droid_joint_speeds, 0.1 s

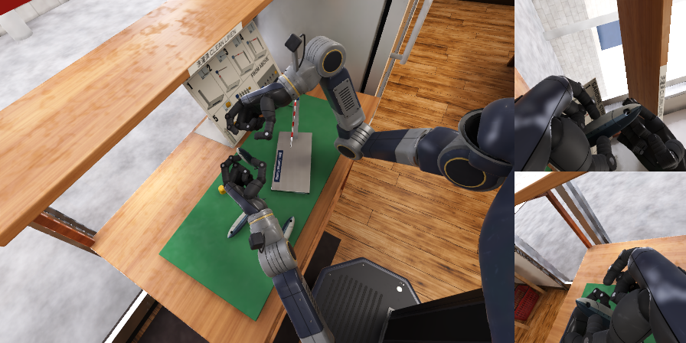R joints 21 60 -19 100 67 -93 65, 505 -48 295, -13 88 -46, 99 8 -12, 25, tips 16 19 107, 16 75 108, 7 43 74, -10 40 66, -21 39 59. L joints 24 15 -51 110 33 -11 90, 502 -41 248, 22 -87 43, -97 -22 6, 13, tips 17 -27 107, 17 -66 108, 6 -45 63, -10 -43 56, -22 -42 51. Torso joints 465. Base. Camera 262 224 695, 36 -43 -83, -85 -51 -10

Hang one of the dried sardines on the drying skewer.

[0.01, 0.02, -0.01, -0.01, 0.02, 0.01, 0.01, 0.73, 0.000, 0.000, 0.000, 0.000, 0.000, 0.000, 0.000, 0.000, 0.000, 0.000, 0.000, 0.000, 0.000, 0.000, 0.000, -1.50, -0.29, 1.28, 0.01, -1.69, -0.12, 0.96, 1.00, 0.000, 0.000, 0.000, 0.000, 0.000, 0.000, 0.000, 0.000, 0.000, 0.000, 0.000, 0.000, 0.000, 0.000, 0.000, -0.004, 0.000, 0.000, 0.00]
